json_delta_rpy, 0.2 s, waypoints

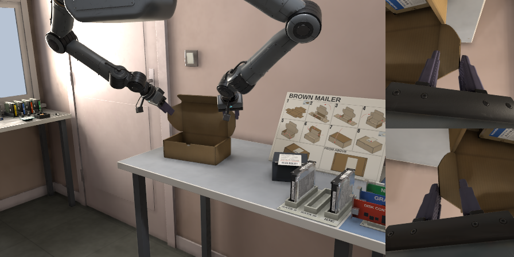R 434 -161 988, 68 25 -69, -41 91 -7, 35. L 435 146 987, 68 -25 -69, 41 91 7, 36. Base. Camera -906 -747 1307, 84 48 -25, 49 -87 -3

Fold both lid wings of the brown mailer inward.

{"right": {"position": {"x": -17.8, "y": 12.8, "z": -3.9}, "rotation": {"roll": 0.3, "pitch": 1.0, "yaw": 0.5}}, "left": {"position": {"x": -17.8, "y": -14.1, "z": -3.9}, "rotation": {"roll": -0.3, "pitch": 0.8, "yaw": -1.0}}, "base": {"forward": -0.1, "left": 0.0, "turn_left": 0.0}}
